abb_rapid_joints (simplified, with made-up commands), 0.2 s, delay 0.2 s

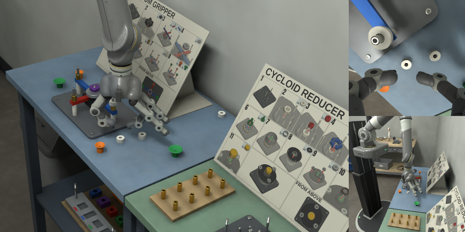R joints -16 48 -19 123 49 20 -38, 479 -19 51, 0 0 -100, 95 -30 0, 30, tips 0 -28 158, 30 124 157, 0 26 161, -30 124 157. Torso joints 920. Camera 224 -1316 962, 25 80 -55, 96 -27 5
MoveAbsJ [-15.6,48.4,-19.4,122.9,48.8,20.4,-37.8], v10, fine, tool0;
g_MoveTo 30.2;
Set_thumb [0.0,-27.6,157.7];
Set_index [30.3,124.4,157.2];
Set_middle [0.0,25.9,160.6];
Set_ring [-30.3,124.4,157.0];
Set_torso [920.5];

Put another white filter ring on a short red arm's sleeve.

MoveAbsJ [-12.1,51.7,-15.4,121.5,53.0,16.4,-40.6], v100, fine, tool0;
Set_thumb [0.0,-28.0,157.9];
Set_index [30.3,124.3,157.3];
Set_middle [0.0,26.0,160.5];
Set_ring [-30.3,125.0,156.9];
